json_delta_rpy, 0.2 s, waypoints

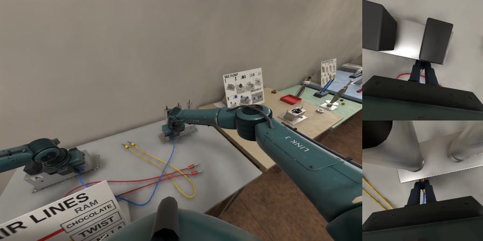R 607 1 60, 31 12 -94, 37 -93 1, 13. L 437 428 63, 25 11 -96, 37 -93 -1, 13. Base. Camera 109 -10 578, 77 -7 -63, -9 -100 0

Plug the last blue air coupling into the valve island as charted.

{"right": {"position": {"x": 11.1, "y": 3.8, "z": -1.1}, "rotation": {"roll": 0.6, "pitch": -1.2, "yaw": 0.1}, "grip": 0.00}, "left": {"position": {"x": 11.2, "y": 4.8, "z": -0.1}, "rotation": {"roll": 0.4, "pitch": -1.1, "yaw": -0.1}, "grip": 0.00}}
